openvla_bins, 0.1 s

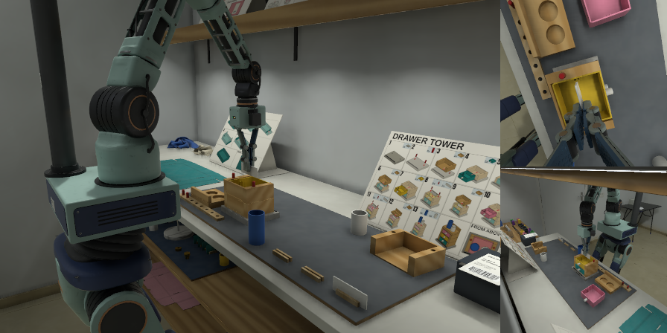R -4 -4 1240, 2 97 24, 84 -15 52, 2. Base. Camera 466, -1 -97 -24

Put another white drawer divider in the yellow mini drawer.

128 131 129 128 128 128 0 128 128 128
